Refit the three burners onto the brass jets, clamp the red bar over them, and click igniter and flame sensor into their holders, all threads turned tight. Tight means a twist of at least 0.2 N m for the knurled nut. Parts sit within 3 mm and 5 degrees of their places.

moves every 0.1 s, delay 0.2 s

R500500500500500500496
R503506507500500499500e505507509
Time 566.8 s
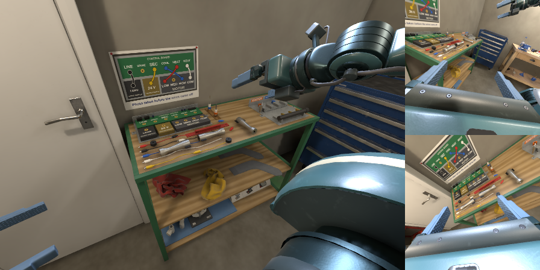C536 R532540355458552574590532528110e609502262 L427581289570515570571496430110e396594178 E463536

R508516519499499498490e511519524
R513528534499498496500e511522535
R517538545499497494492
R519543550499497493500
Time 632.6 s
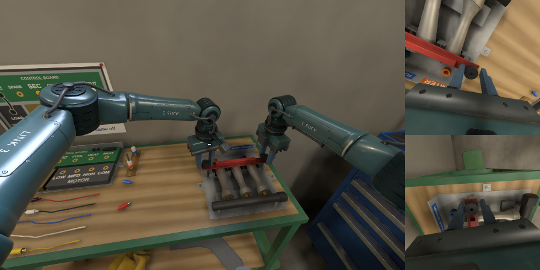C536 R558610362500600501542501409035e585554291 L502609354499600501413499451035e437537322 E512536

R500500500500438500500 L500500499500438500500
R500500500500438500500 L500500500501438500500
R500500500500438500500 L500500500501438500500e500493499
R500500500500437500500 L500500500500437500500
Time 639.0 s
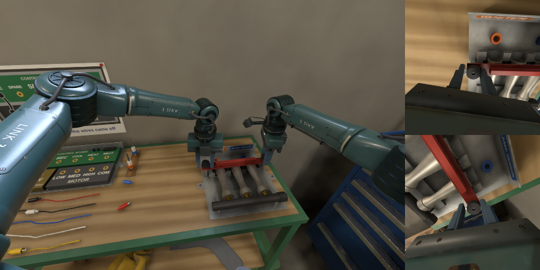C536 R557611362502600499501501600035e584551292 L503609354502600500600498507035e439531321 E512536

R500500500500437500500 L500500500500438500500
R500500501500438500500 L500500501501437500500e506488498
R500500501500438500500 L500500500500437500500
R500500500500446500485 L500499500500446500485
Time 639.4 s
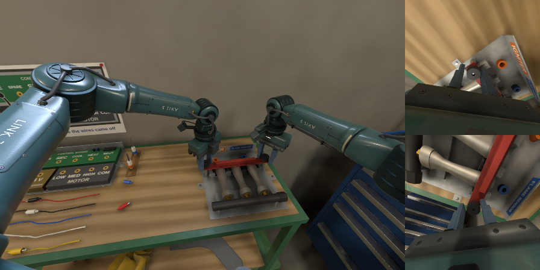C536 R558611362502600500423502563035e584550292 L503609354502600501557498582035e439528321 E512536

R500500500500487500500 L500500500500487500500
R500500500500532500500 L500500500500532500500
R501500500500556500500 L500500499500556500500
R501500500499561500500 L500500499500562500500
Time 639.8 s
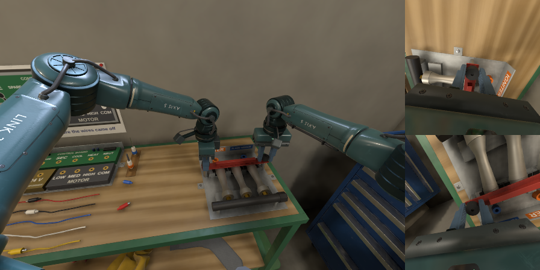C536 R557611362502600500400502506029e585550292 L503609354501600502498498600029e442525320 E512536

R501500500499562500492 L500500498500563500491
R501500499500562500500 L499500498500562501500
R502500499500562499500 L499500498500562501500
R502500499500562500500 L499500498499562501500
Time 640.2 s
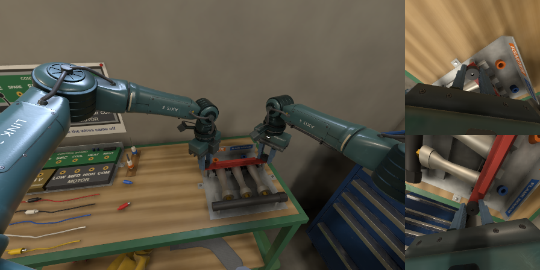C536 R557611362502600499437502578028e584550292 L503609354502600501572498569028e439529321 E512536

R502500498500562500500 L499500497499563501500e498505500
R502500498499562500500 L498500497500563501500
R502500498499562500500 L498501497500562501500
R502500497499562500500 L498501497499562501500
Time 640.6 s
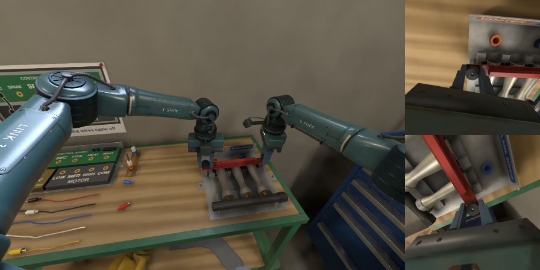C536 R557611362501600499521501598028e584551292 L503609354502600500599498488028e439532321 E512536

R502500497499562500500 L497501497499562501500
R501500497499562500500e502506498 L497501498499562501500
R501500497499562500500 L497501498500562501500
R501500496499561501500 L497501498500562501500e500501500
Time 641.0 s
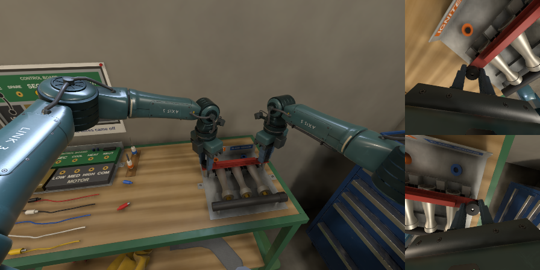C536 R557611362500600500589500546028e584551291 L503609354501600499553499416028e438534321 E512536

R500500496499561501500 L496501498500562501500
R500500497499562501500 L496501499500562501500
R500500497499562501500 L496501499500562501500
R500500497499561501500 L497501499500562501500
